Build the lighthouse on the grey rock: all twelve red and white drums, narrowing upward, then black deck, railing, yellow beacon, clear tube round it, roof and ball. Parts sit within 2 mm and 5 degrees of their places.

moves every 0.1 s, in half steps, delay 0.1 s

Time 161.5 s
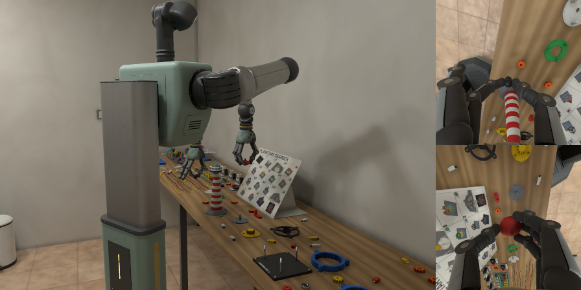C510 R525586660500600500406500465033t500477644i523516645m500529647r477516645e558488599 L472617707500600500585500552008t500514644i523420645m500488645r477412641e410506696

R410470551e415478554
R412474551e414490550
R416478551e415502546
R432482542
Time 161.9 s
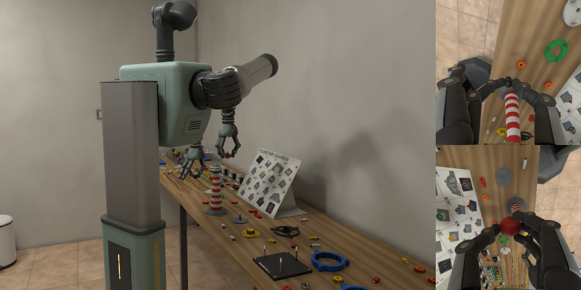C510 R508581671500600500406500465033t500477644i523516645m500529647r477516645e540485610 L472617707500600500585500552008t500514644i523420645m500488645r477412641e410506696

R452486527
R476492513
R493496502
hold
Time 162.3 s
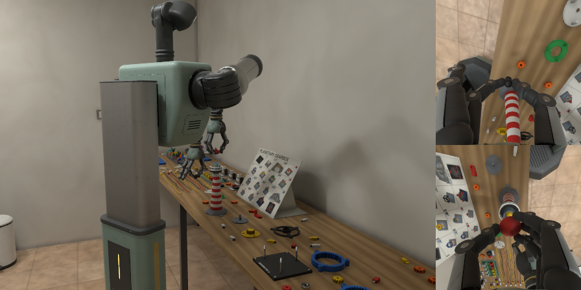C510 R499579677500600500406500465033t500477644i523516645m500529647r477516645e532485613 L472617707500600500585500552008t500514644i523420645m500488645r477412641e410506696

hold
hold
hold
hold
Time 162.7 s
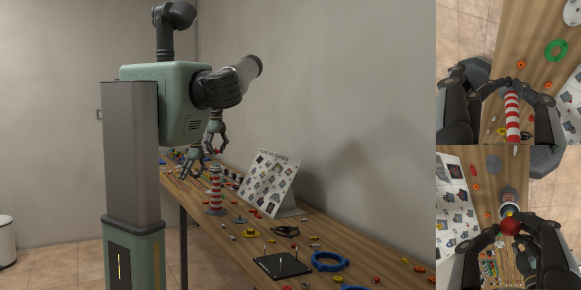C510 R499579677500600500406500465033t500477644i523516645m500529647r477516645e532485613 L472617707500600500585500552008t500514644i523420645m500488645r477412641e410506696

R502498494
Rt500512496
L501498496
hold
hold
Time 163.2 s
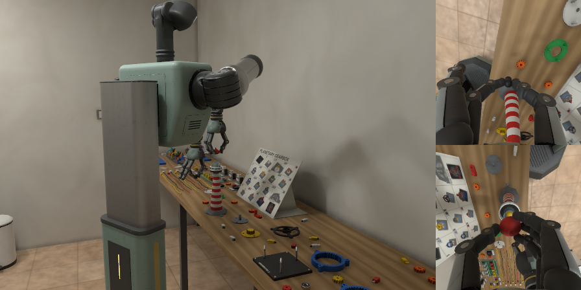C510 R499579677500600500406500465033t500477644i523516645m500528647r477516645e533485613 L472617707500600500585500552008t500514644i523420645m500488645r477412641e410506696

R501516498
R500536500
R498542499
R499538497
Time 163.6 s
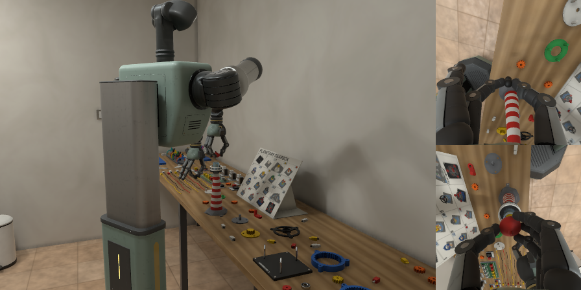C510 R499585677500600500406500465033t500477644i523516645m500528647r477516645e532489614 L472617707500600500585500552008t500514644i523420645m500488645r477412641e410506696

R499526496
R501514496
R501508496
R499508496
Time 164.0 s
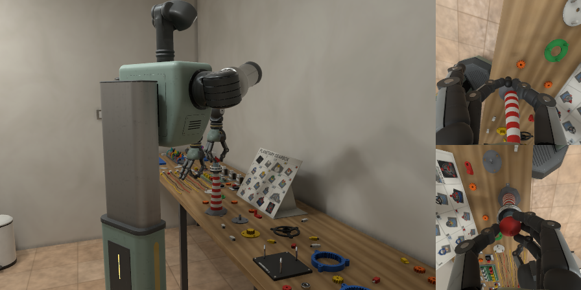C510 R499590677500600500406500465033t500477644i523516645m500528647r477516645e532492615 L472617707500600500585500552008t500514644i523420645m500488645r477412641e410506696

hold
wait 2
Rt500510497m500485496
Rt500503499i500499500m500495499 L501498498
Rt500499500i500501500m500501500r500501500
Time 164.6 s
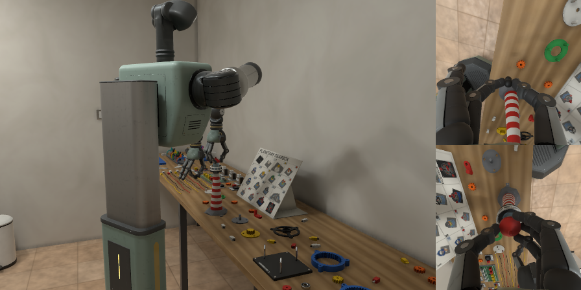C510 R499590677499600500406500465035t500476645i523516645m500529647r477516644e532493615 L472617707500600500585500552008t500514644i523420645m500488645r477412641e410506696

R501498496501500498500
Rt500499500i500502500r500502500
R499498496t500499500m500501500r500502500 L499494497
Rt500497500i500504500m500502500r500504500 L499478496
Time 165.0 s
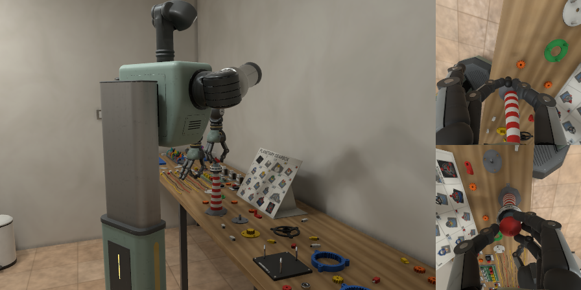C510 R499590677500600500406500465038t500475645i523517645m500531647r477517644e532492615 L472617707500600500585500552008t500514644i523420645m500488645r477412641e410506696

R499494496t500492500i500512501m500506500r500512501 L502458494
R499478496t500490500i500518502m500509500r500519502 L508434488
R502458494t500491500i500514502m500507500r500514502 L515416482
R508448490m500503500 L523408470
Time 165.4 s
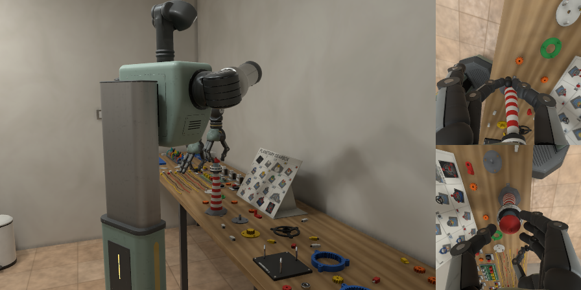C510 R499585677500600500406500465055t500466645i523534647m500538647r477534646e532490614 L474601705501600500585499552008t500514644i523420645m500488645r477413641e408500696

R515448482m500499500 L531410460e521452495
R535464462 L539414450e535438491
R558486440m500497500 L545420444e545438488
R572504428e583490453 L552428438e550436484
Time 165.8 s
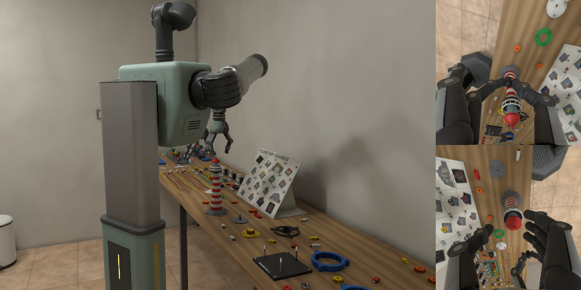C510 R508579668500600501406501465055t500464645i523535647m500537647r477535647e543484608 L483583694501600500585499552008t500514644i523420645m500488645r477413641e414488694

R576516423e582496449 L553438434e555448482
R573522422e576504447 L556450433e557466484
R564526427e568510448 L553462434e560468481
R552522444 L540474446e554466479
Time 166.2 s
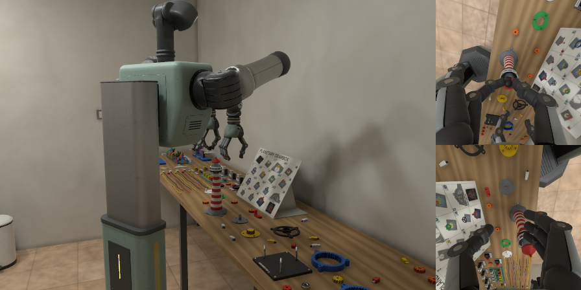C510 R524584652500600501406500465054t500464645i523535647m500536647r477535647e560484596 L495573680500600500585500552008t500514644i523420645m500488645r477413641e425478690

R536514460 L529484461e540478484
R518506479 L514494479m500523489
R503502492 L503498492498502499500
hold
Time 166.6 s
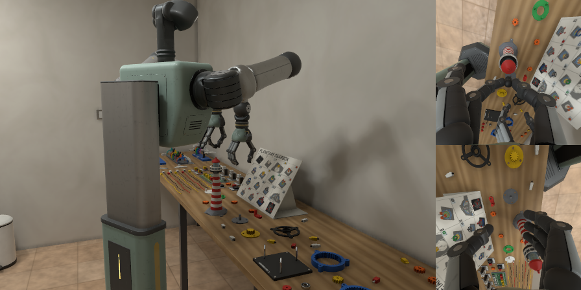C510 R528586648500600501406500465054t500464645i523535647m500536647r477535647e565485592 L498572677500600500586500552008t500513644i523420645m500488646r477413641e430474688

hold
hold
hold
L501498496t500485493m500522489
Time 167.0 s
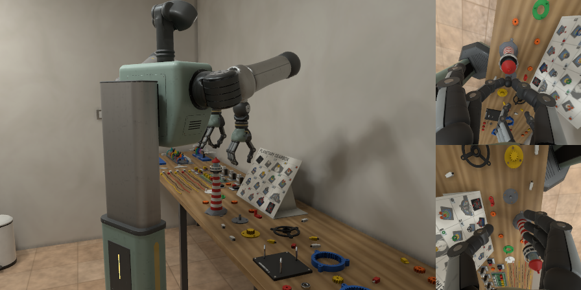C510 R527586649500600500406500465054t500464645i523535647m500536647r477535647e565485592 L498572677500600499586500551008t500513644i523420645m500488646r477413641e430474688

hold
L499498496
hold
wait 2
L500518500
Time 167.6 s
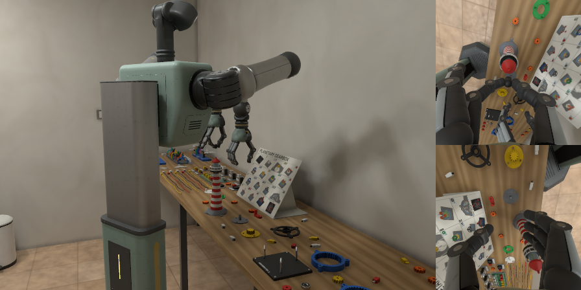C510 R527586649500600500406500465054t500464645i523535647m500536647r477535647e565485592 L498572676500600499586500551008t500513644i523420645m500488646r477413641e430474688

L499538502
L497544501
L498540499
L501528498
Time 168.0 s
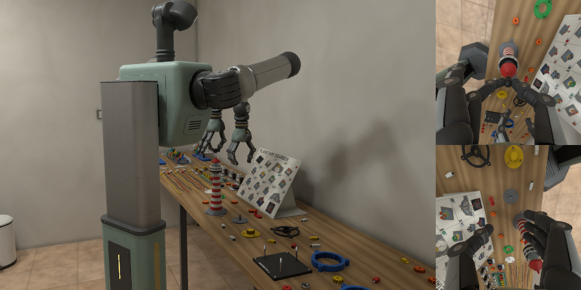C510 R527586649500600500406500465054t500464645i523535647m500536647r477535647e565485592 L498580677500600499586500551008t500513644i523420645m500488646r477413641e432480689

L499514497
L499510497
L498510495
L497510497
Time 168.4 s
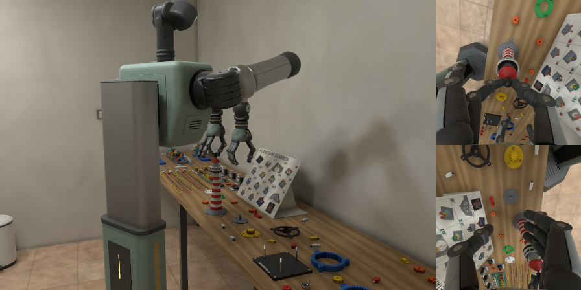C510 R527585648500600500406500465054t500464645i523535647m500536647r477535647e565485592 L498583677501600500586500551008t500513644i523420645m500488645r477413641e432481690

Lt500483492m500524488
Lm500526487
Lt500482491m500527487
L498504495
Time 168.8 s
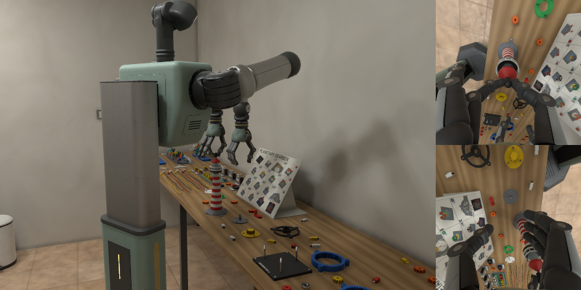C510 R527586649500600500406500465054t500464645i523535647m500536647r477535647e565485592 L498583677501600500586500551008t500513644i523420645m500488645r477413641e432481690

L498488495501500503500m500527486
L497468497
L499452496e497470490
L498450495
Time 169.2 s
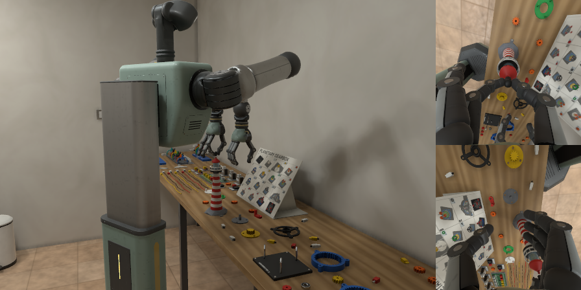C510 R527586649500600500406500465054t500464645i523535647m500536647r477535647e565485592 L498579677500600500586500551008t500513644i523420645m500488645r477413641e431477689

L498468495m500527487
hold
hold
Lt500484492m500526487
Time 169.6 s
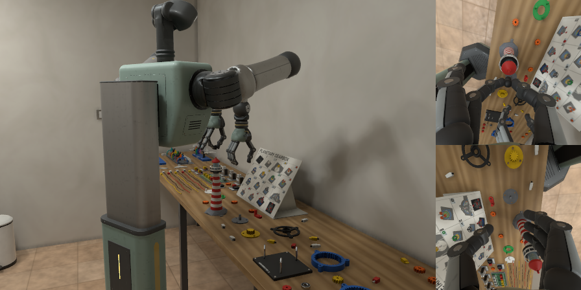C510 R527585648500600500406500465054t500464645i523535647m500536647r477535647e565485592 L498574677500600500586500551008t500513644i523420645m500488646r477413641e431475688

Lt500484493m500524488
R499498497 Lt500485493m500523488
L499508496t500486493m500522489
L499524496t500486494m500522490
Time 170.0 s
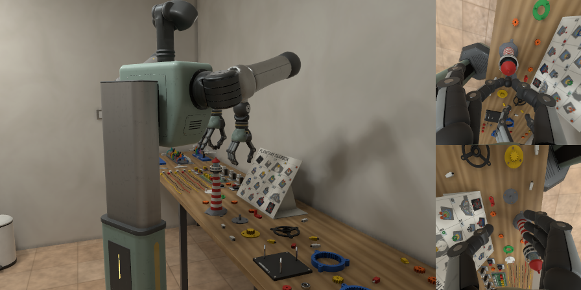C510 R527586649500600500406500465054t500464645i523535647m500536647r477535647e565485592 L498574677500600500586500551008t500513644i523420645m500488646r477413641e431475688

L501536498
L501538498
L501530498
L499518496t500487494m500521490
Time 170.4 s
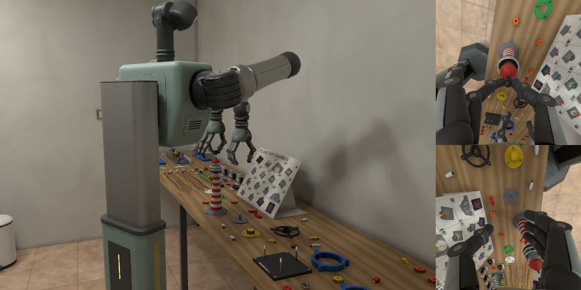C510 R527586649500600500406500465054t500464645i523535647m500536647r477535647e565485592 L498582677499600500586501551008t500513644i523420645m500488646r477413641e433480689

L499510497m500520490
L497508497m500520491
L499506497
hold
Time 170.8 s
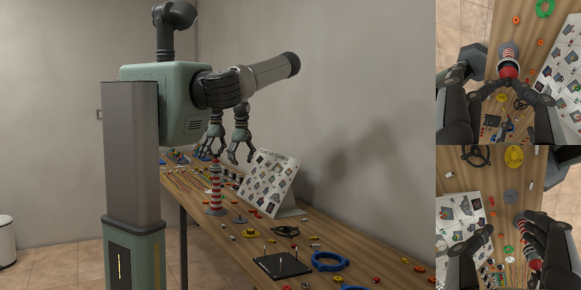C510 R527586649500600500406500465054t500464645i523535647m500536647r477535647e565485592 L498584677500600500586500551008t500513644i523420645m500488646r477413641e433481689

hold
hold
L499500497t500494498m500511496r500499500
Lt500501500m500501500
Lm500499500
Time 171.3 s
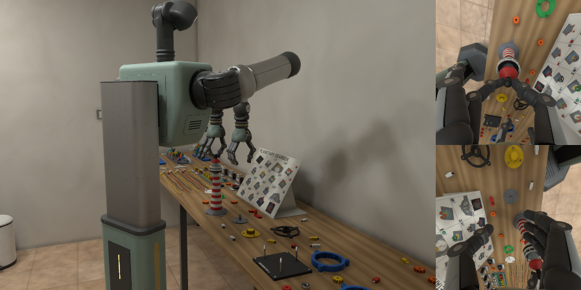C510 R527586649500600500406500465054t500464645i523535647m500536647r477535647e565485592 L498584677500600500586500551011t500515644i523420645m500486646r477413641e433481689

hold
Lt500501500m500499500r500502501
L499498497
Lt500505500i500499499m500495500r500501501
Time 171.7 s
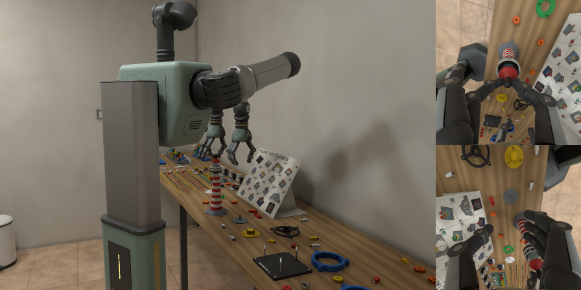C510 R527586649500600500406500465054t500464645i523535647m500536647r477535647e565485592 L498585677499600500586500551013t500516644i523420645m500485647r477414642e433481690

L499494497t500509500i500488493m500492500r500492495
L499480497t500512501i500486492m500489500r500488492
L498464499t500514501i500487491m500488500r500489492
L490452505t500514500i500491493m500488500r500492494
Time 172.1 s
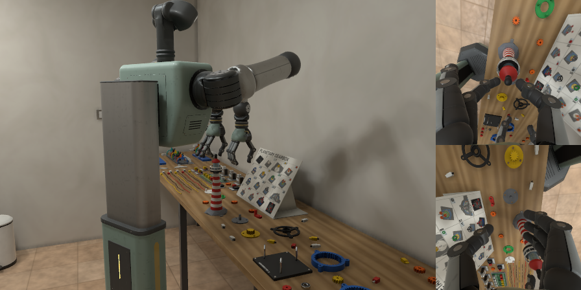C510 R527586649500600500406500465054t500464645i523535647m500536647r477535647e565485592 L498581677500600500586500551034t500526645i523406637m500475647r477404635e432479689

L478448513t500511500i500492493m500490500r500494494
L455456531i500490492r500496496e449476501
L436466547r500496496e431482503
L424476558i500494495r500496496e422492504
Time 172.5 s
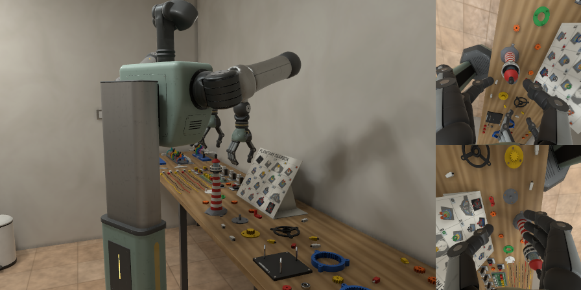C510 R527586649500600500406500465054t500464645i523535647m500536647r477535647e565485592 L490571684500600500586500551053t500536645i523400632m500465647r477402633e420474689

L421484561e420502503
L422488559e425506501
L422490559e429508498
L425492554r500496496e436510496
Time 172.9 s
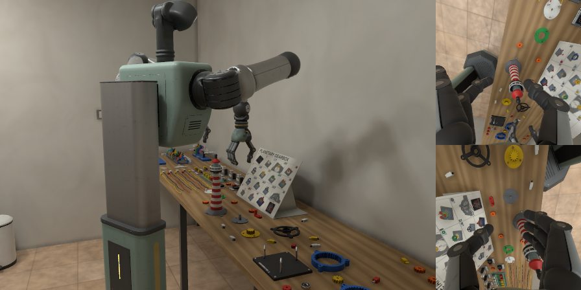C510 R527586649500600500406500465054t500464645i523535647m500536647r477535647e565485592 L472569698500600500586500551054t500537645i523397629m500465647r477402633e402475689

L431496550e446512496
L448496539e462506495
L465496526500498500500r500493494
L483496513
